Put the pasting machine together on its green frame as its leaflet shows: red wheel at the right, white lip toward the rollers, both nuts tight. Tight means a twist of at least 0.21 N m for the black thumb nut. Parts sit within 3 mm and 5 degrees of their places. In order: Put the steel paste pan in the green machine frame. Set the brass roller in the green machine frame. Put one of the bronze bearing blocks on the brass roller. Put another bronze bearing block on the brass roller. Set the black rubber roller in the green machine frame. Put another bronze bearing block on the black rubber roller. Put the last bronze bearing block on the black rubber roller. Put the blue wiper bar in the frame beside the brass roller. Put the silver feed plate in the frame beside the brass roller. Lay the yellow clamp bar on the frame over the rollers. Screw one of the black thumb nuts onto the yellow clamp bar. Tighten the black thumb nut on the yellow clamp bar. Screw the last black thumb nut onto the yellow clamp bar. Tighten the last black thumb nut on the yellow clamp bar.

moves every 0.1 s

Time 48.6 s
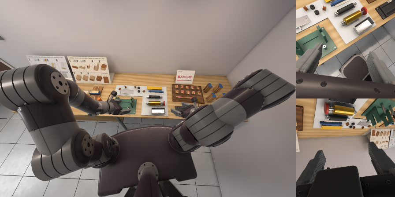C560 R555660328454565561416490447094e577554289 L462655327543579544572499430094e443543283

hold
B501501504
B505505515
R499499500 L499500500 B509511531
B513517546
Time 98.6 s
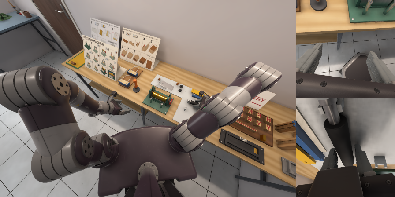C560 R600681345473590534451517415030e596565309 L462655327543579544572499430094e443544282

R500499500500500500461
R499499499
R499497499
R499488499
R499475500
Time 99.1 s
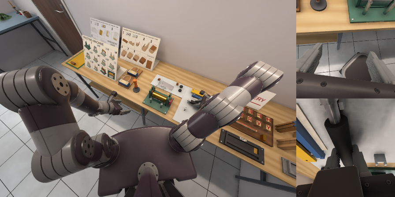C560 R600679345472590534451517415030e595564309 L462655327543579544572499430094e443544282

R494460500
R487451501501500500500
R475452504
R464457507
R455464509500499500500
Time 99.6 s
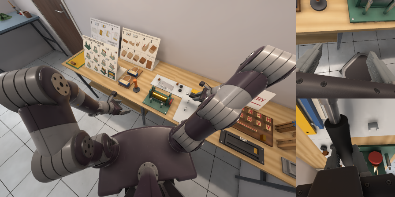C560 R589656347473590535451518415029e581547303 L462655327543579544572500430094e443544282

R451468509
R448472509501499500500
R447476510
R446480510501500500500
R445483510
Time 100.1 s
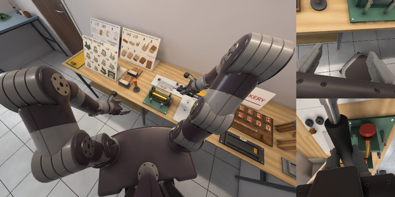C560 R562645353474590535451519415029e561536298 L462655327543579544572499430094e443544282

R444486510
R443489511
R443494510501499500500
R444500510
R449509509
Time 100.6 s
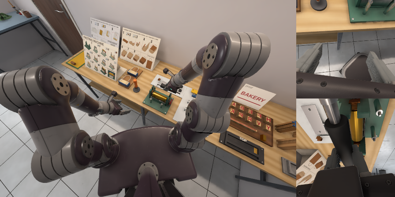C560 R533643359475590536452520415029e547534297 L463655327543579544572500430094e444544282

R457517508501500501500
R472521505
R487521502
R496513499
R499504498501500500500
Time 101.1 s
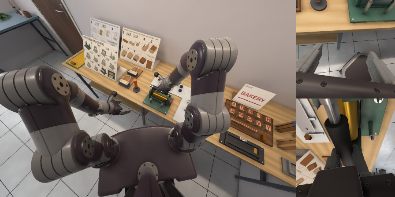C560 R522652361474589536451520415029e542541304 L462655327543579544572499430094e443544282

hold
hold
R501504499
R502510499
R502512499
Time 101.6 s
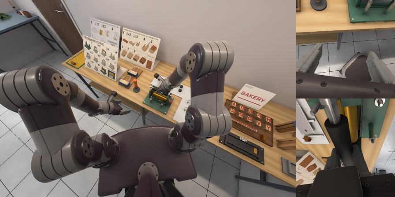C560 R523655361474589537452521415029e542543305 L463655327543579544572499430094e444544282

R501510499
R500510498
R500510499
R500511499
R501511499
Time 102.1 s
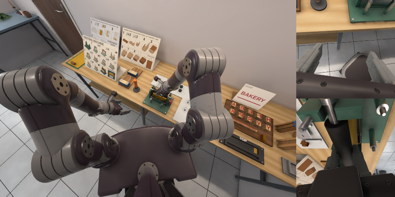C560 R522662361474589537452521415030e541549307 L463655327543579544572499430094e444544282

R501510499
R501509499
R500505499
hold
hold
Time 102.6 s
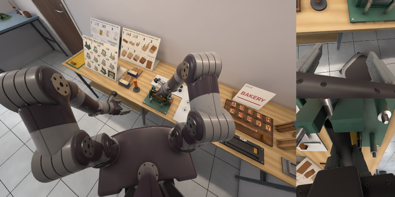C560 R523665361474589537452521415029e541553307 L462655327543579544572499430094e443544282

hold
R500500499500500500510
hold
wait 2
R501498499
R503491496
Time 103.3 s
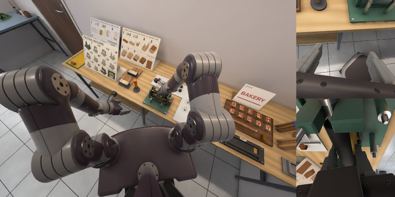C560 R523665361474589537452521415039e541552307 L463655327543579544572499430094e444544282

R505481492500499500500
R509472493502493496500
R513468496503487491500
R519472504504482488500
R525481511504479487500
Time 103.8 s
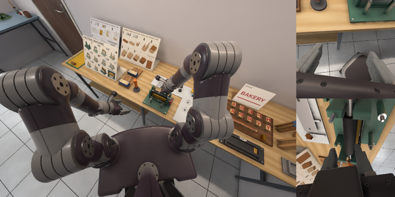C560 R528652359477590537468529410039e544541302 L463655327543579544572499430094e444544282

R529491517504476485500
R531498521504473483500
R531503523504472482500
R529505522503472483500
R528507522503472483500
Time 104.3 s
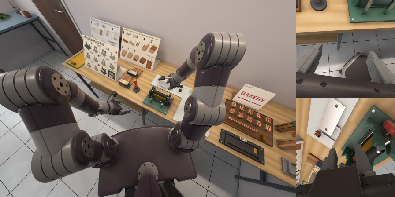C560 R542650368486593535516537409039e548541310 L462655327543579544572499430094e443544282

R528509522502472482500
R527511521502472482500
R527512522501472483500
R527514522500472483500
R528516523499472483500
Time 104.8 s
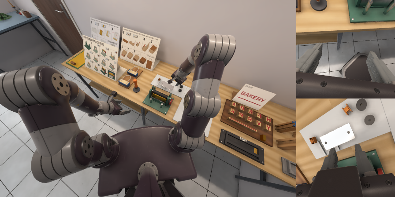C560 R558657381499595532572523435039e553548321 L462655327543579544572499430094e443544282

R528517523499472484500
R527518523499474485500
R522517519499479488500
R516514514499485491500
R509508507500492495500
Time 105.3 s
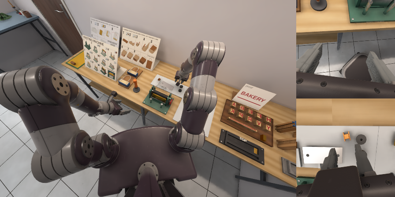C560 R570666392508595531595502470039e557558330 L462655326543579544572499430094e443544282

hold
hold
hold
R500509502500501500486
R501520505
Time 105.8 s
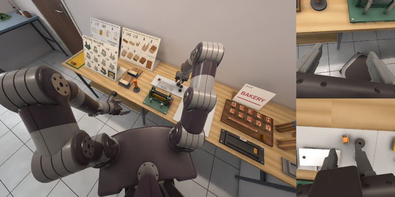C560 R571668394509595531596501472029e557560332 L463655327543579544572499430094e443544282

R502524506
R502521506
R502517504
R501512503
R501508502
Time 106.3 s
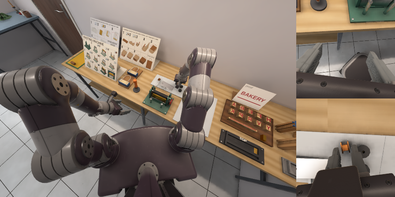C560 R571678396509595531596501471025e558569337 L462655326543579544572499430094e443544282

R500506502
R501505502
R500504501
R500502500
R500500499
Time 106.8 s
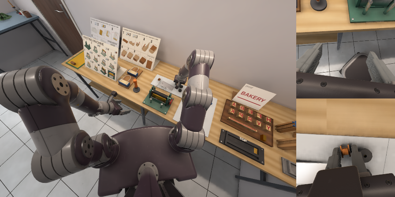C560 R572682398509595531596501471025e559572339 L462655326543579544572499430094e443544282

hold
hold
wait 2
R499499499500500499475
hold
hold
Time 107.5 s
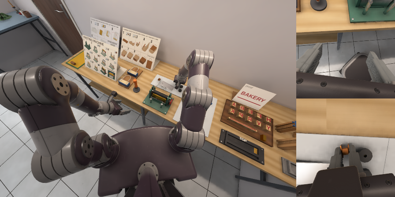C560 R572682397510595531596500472017e559572339 L462655326543579544572499430094e443544282

hold
R500493499
R500482498500501500500
R497470494500502500500
R492460486500503500500
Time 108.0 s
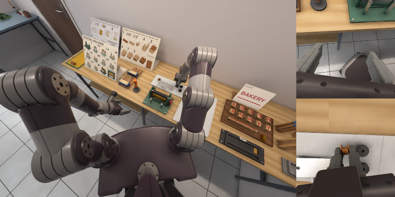C560 R571676396510594531595500470017e558567336 L462655326543579544572499430094e443544281

R486456477500504500500
R482457470499505500500
R479462465499505500500
R477467460499505501500
R475471457499505501500
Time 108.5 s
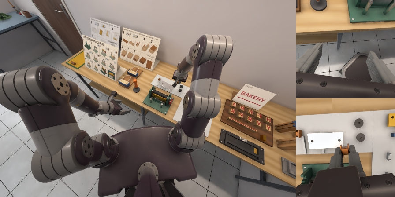C560 R561654379512594531592500462017e551547320 L463655327543579544572499430094e443544282

R474475456499506500500
R473479454499506500500
R473483453499505500500
R474489454499504500500
R475497457499504500500
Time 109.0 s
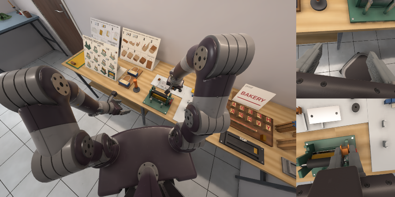C560 R548645356516594530588500453017e543536299 L463655327543579544572499430094e444544282

R480506465499503501500
R488513478499502501500
R494514489
R498508496
hold
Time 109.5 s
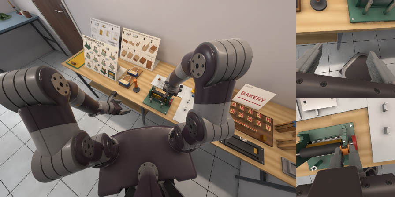C560 R543650348516595528587500451017e541537295 L463655327543579544572499430094e443544282

hold
hold
R499504498500501500500
R498509498500501501500
R499511499
R500511499
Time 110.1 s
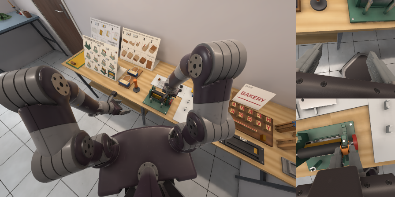C560 R543653348515595528587501450017e540539297 L463655327543579544572499430094e444544282

R500510500
R500510499
R500509499
R500508499
R500505499
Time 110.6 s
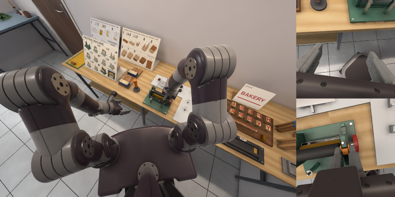C560 R542658348515595528587501450017e540543299 L463655327543579544572499430094e444544282

hold
hold
hold
R500499499500500500510
R500499499500500500504
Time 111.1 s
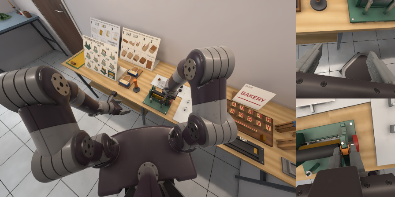C560 R542659348515595528587501450027e540544299 L463655327543579544572499430094e443544282

hold
hold
R500498499
R499489497
R497478496
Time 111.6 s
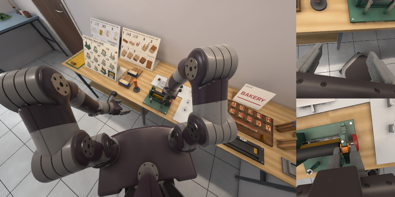C560 R542657348515595528587501450021e540542298 L463655327543579544572499430094e443544282

R494471502501501499500
R492471512501502499500
R489480528501502499500
R486491541501502499500
R484502550502503498500
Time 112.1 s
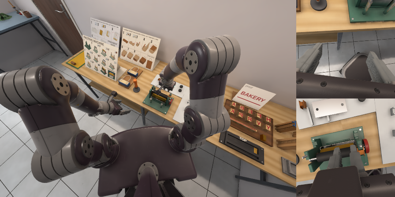C560 R537646360518594529585500447021e538538300 L463655327543579544572500430094e444544282

R485508553502503498500
R486513553503503498500
R486517552504503498500
R486520550504502499500
R487521550504502499500
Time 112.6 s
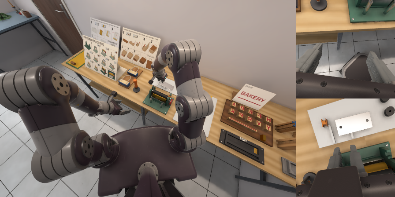C560 R530654384522592531582499443021e531551320 L463655327543579544572499430094e444544282

R488523549504502499500
R490523545503502499500
R492520536503502499500
R495516525
R497509512
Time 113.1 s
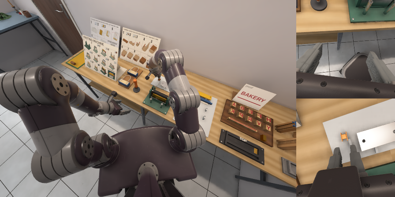C560 R525666406525591533580499440021e526569334 L463655326543579544572499430094e444544281

hold
hold
hold
R504509504501500500513
R507519507
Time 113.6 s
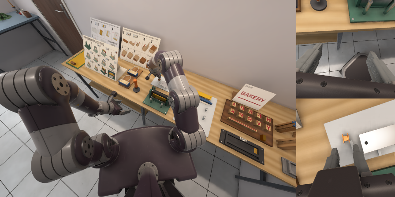C560 R526669407525591534580500440034e526571336 L463655327543579544572499430094e444544282

R508523508500499500500
R507521507
R506516506
R504512504
R503508503
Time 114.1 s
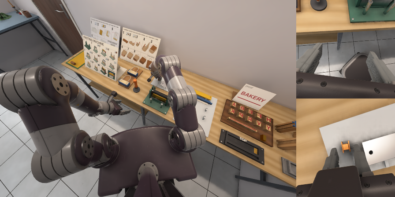C560 R528678411525591534580500440034e527580340 L463655326543579544572499430094e444544282

R503506501
R502505502
R502505501
hold
hold
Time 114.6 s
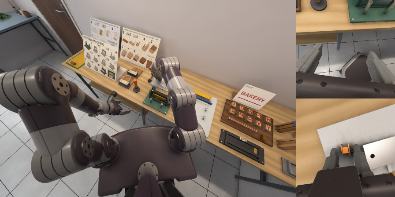C560 R529681412525591534580500440034e527583341 L463655326543579544572499430094e444544282

hold
hold
R500499500500500500466
hold
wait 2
R500497499
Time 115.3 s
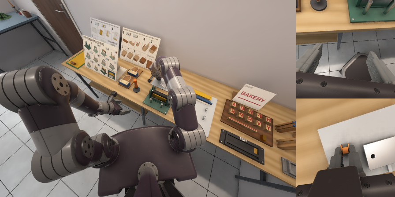C560 R529681412525591534580500440017e527583342 L463655326543579544572499430094e444544282

R500489498
R499479497
R497467491500499500500
R494459485500498500500
R491457477500498500500
